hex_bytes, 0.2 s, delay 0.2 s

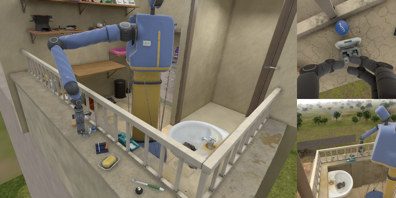R -470 840 1117, -1 100 -1, 35 0 -94, 8, tips 0 -16 159, 15 15 160, -15 12 159. Base. Camera 1693, 2 43 90, 100 -5 0

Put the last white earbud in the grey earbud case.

8057FE81A800800800F9A800800800800800800800800800800800800
